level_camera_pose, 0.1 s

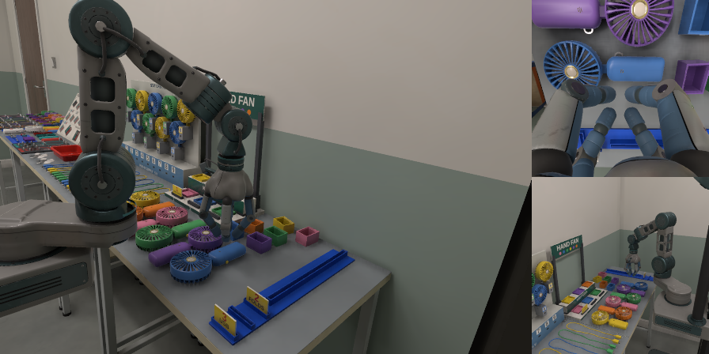R -67 363 708, -1 100 1, 100 1 3, 24, tips 0 -22 157, 22 0 157, 0 21 158, -22 0 157. Base. Camera 464, 2 30 95, 100 -7 0
R483591427499600501600501503024t500500500i500500500m500500500r500500500 B500500500

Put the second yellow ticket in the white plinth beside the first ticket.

R491591413499600501600501503024
